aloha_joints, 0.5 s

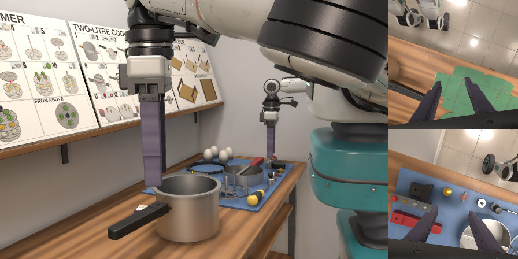R joints 105 114 -108 111 84 -88 1, 250 -555 96, 1 1 -100, 4 100 1, 71. L joints 113 70 -92 114 -75 104 -119, 380 330 270, 1 0 -100, -26 97 0, 55. Torso joints 375. Base. Camera 194 789 412, 26 -95 -16, -97 -26 -3
[1.975, 1.222, -1.606, 1.995, -1.301, 1.821, -2.075, 0.43, 1.833, 1.982, -1.885, 1.945, 1.461, -1.533, 0.019, 0.55, 0.375, 0.000, 0.000, 0.000]

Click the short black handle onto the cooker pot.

[1.977, 1.221, -1.604, 1.993, -1.299, 1.825, -2.075, 0.43, 1.815, 2.003, -1.883, 1.643, 1.466, -1.495, -0.117, 0.56, 0.373, 0.000, 0.000, 0.000]
